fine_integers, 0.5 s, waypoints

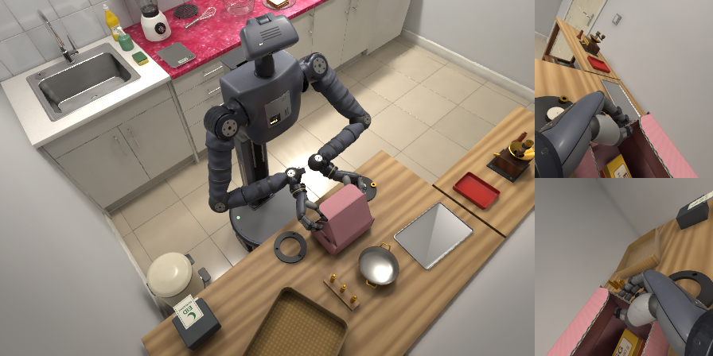R 510 -128 133, 94 28 -22, 29 -96 -1, 20, tips 16 30 125, 21 66 125, 4 65 125, -14 65 123, -28 64 110. L 528 59 133, 90 -38 -21, -38 -92 1, 0, tips 16 -37 124, 21 -51 126, 5 -51 124, -12 -49 122, -28 -50 109. Base. Camera 826 -590 1220, -46 33 -82, 64 77 -5
50956,-12774,13265,-22887,-3244,-18359,2030,1586,3030,12487,2085,6616,12543,408,6504,12541,-1376,6477,12275,-2764,6378,10970,52812,5871,13282,22215,-4319,17890,0,1609,-3712,12438,2149,-5086,12569,457,-5141,12428,-1237,-4896,12209,-2810,-4980,10878,0,0,0

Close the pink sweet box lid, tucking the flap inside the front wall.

49385,-17603,15109,-23850,-5632,-16827,5749,1489,1028,12484,2085,8354,12538,404,8256,12557,-1191,8407,12126,-2763,8582,10880,52885,5790,13160,22249,-4340,17827,0,1749,-5516,11739,2019,-4385,12231,382,-4945,12301,-1183,-4603,12087,-2796,-4968,10873,13,0,1
